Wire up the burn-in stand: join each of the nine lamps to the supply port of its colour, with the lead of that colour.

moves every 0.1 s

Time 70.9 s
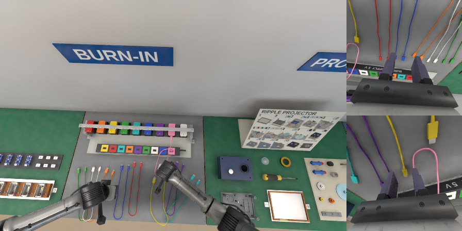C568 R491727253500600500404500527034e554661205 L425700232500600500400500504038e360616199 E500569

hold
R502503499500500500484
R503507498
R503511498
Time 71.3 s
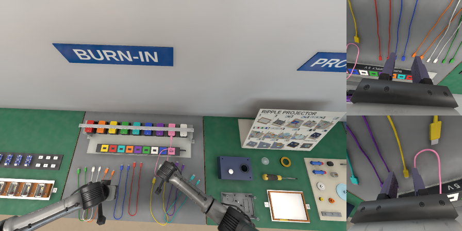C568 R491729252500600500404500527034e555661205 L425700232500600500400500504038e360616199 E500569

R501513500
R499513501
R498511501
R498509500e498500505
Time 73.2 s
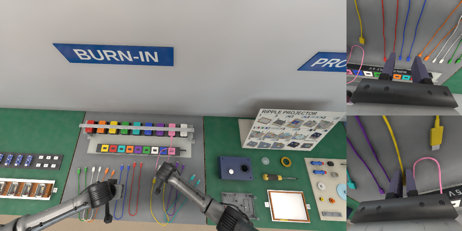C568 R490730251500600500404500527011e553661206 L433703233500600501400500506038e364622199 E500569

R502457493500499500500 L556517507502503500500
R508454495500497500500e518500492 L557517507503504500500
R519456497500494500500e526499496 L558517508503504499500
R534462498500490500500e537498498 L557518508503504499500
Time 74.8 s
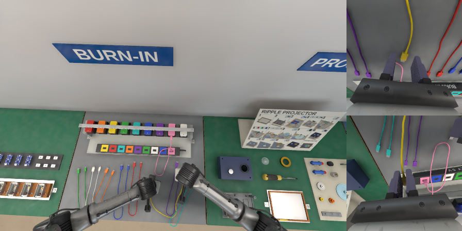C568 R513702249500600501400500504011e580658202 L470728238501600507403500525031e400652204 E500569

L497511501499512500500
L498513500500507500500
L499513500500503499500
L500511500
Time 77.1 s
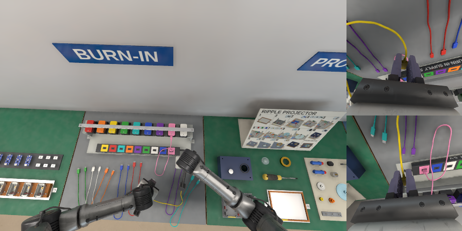C568 R513697263500600500400500504011e577658212 L469715236502598522421488560015e392647207 E500569

R501492527 L496471501515528510500
R498493524 L496476500516527511500
R493494521 L495478501516527512500
R485496514 L495478501516527512500
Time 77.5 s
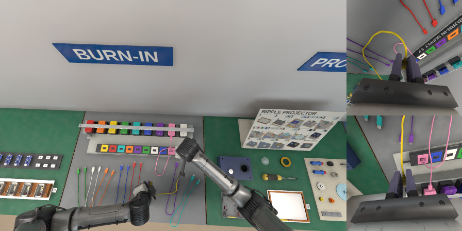C568 R512694273500600500400500504011e574658220 L467704237500591542453463580015e387644210 E500569

R479498508 L495478500515527513500e491492510
R475500503 L495480499515525514500e493493510
R475500503 L495483500515524516500
R476500503 L494486502515522518500
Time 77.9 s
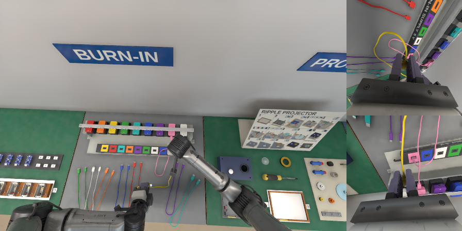C568 R503694275500600500400500505011e565659223 L465696236502580560493440580015e384642213 E500569

R480500502 L492488502515521520500
R489500502 L492490503516520521500
L492491502516519522500
L493491502515519522500
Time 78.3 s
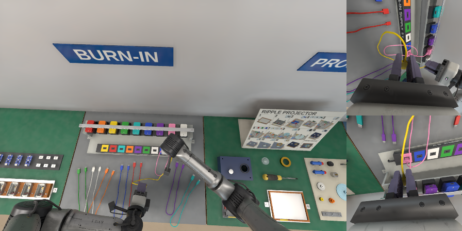C568 R498694276500600500400500504011e561659225 L462691237501565576533428561015e383641215 E500569

L493490503515519522500e498497510
L493492506515518523500e499498512
L493494509516515524500
L494498514515512526500
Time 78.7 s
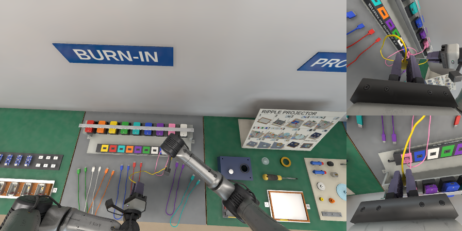C568 R498694276500600500400500504011e561659225 L459688240503547588569435533015e383640219 E500569

L495500518515510527500
L496501522515509528500
L496501522516508528500
L496501521516508527500e504502504
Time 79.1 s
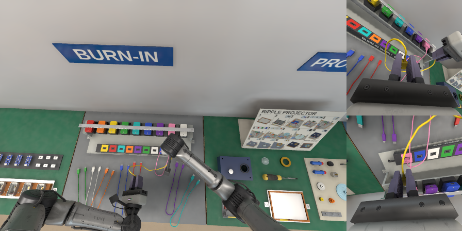C568 R498694276500600500400500504011e561659225 L457688248500528596592462511015e385641223 E500569

L496502521515508527500
L497502518513507525500
L498501516511506521500
L499500509506503512500
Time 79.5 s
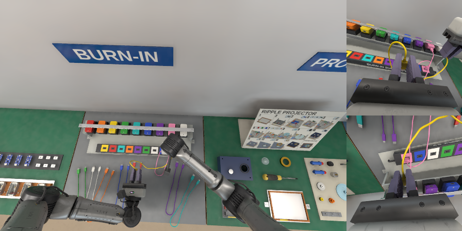C568 R498694276500600501400500504011e561659225 L456689255504509600600496496015e387641226 E500569

L499500503502501504500
hold
hold
hold
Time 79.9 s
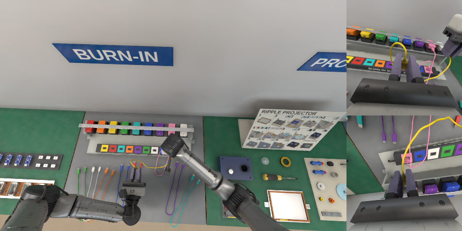C568 R498694276500600500400500504011e561659225 L456689256505507600600500495015e387641226 E500569

hold
B500501499
B500507499
B501519500
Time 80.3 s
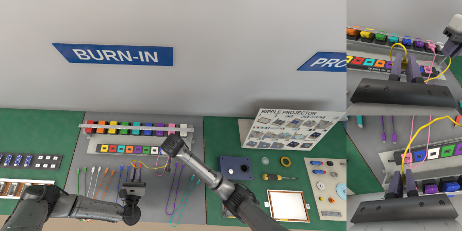C568 R498694276500600500400500504011e561659225 L456689256505507600600499496015e386641226 E500569

B502533500
B502546500
B502555500
R498500499 B502562500
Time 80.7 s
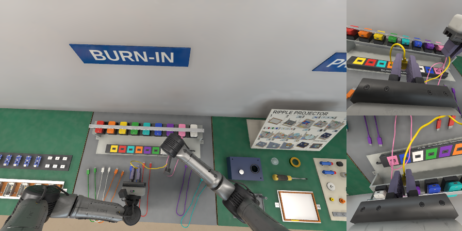C568 R498694276500600500400500504011e561659225 L456689256504507600600499496015e386641226 E500569

B503566500
B503567500
B503563500
B502557500
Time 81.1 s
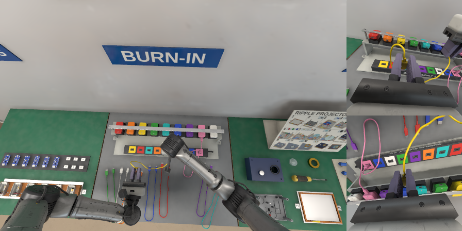C568 R497694276500600500400500504011e561659225 L455689256505507600600500495015e387641226 E500569

B502547500
B502535500
B501522500
B500509500
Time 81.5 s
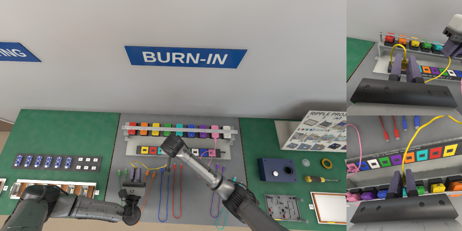C568 R497694276500600501400500505011e561659225 L455689256505507600600500495015e387641226 E500569

hold
hold
hold
hold
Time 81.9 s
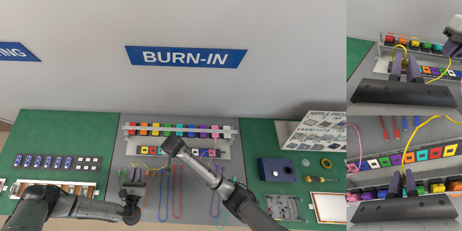C568 R498694276500600500400500504011e561659225 L456689256504507600600499496015e387641226 E500569

L499500500
hold
hold
L500502501
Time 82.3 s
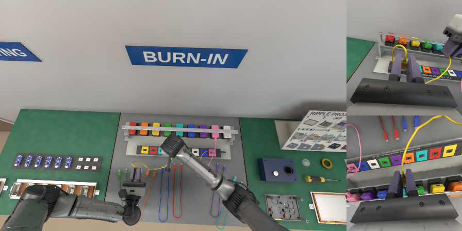C568 R498694276500600500400500504011e561659225 L455689256505507600600499495015e386641226 E500569

R498503501 L500513509
R496507502 L501527518
R494511503 L501537526501500501500
R493511503 L502541529
